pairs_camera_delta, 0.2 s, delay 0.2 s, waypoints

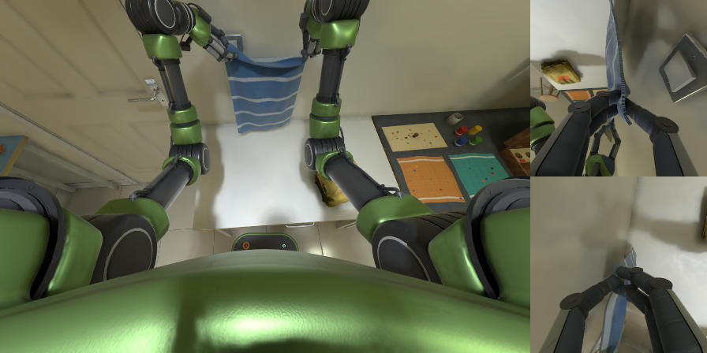R 136 -409 574, 0 5 100, 30 95 -5, 0, tips 0 -7 144, 12 5 146, -12 -2 144. L -110 -396 569, 62 10 78, -12 -97 21, 0, tips 0 9 145, 12 -4 148, -12 -5 147. Base. Head 0 66. Camera 1602, 0 -40 -91

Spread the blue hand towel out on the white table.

R: position x=-1 y=-9 z=+24 rotation rx=+0.1 ry=+0.0 rz=+0.1 thumb thumb_x=+0 thumb_y=+25 thumb_z=-16 index index_x=+0 index_y=-22 index_z=-12 middle middle_x=+0 middle_y=-13 middle_z=-8 | L: position x=-1 y=-9 z=+25 rotation rx=-1.7 ry=-0.2 rz=+0.8 grip=+1 thumb thumb_x=+0 thumb_y=-28 thumb_z=-17 index index_x=+0 index_y=+24 index_z=-14 middle middle_x=+0 middle_y=+23 middle_z=-13 | base forward=+0 left=+0 turn_left=+0.0
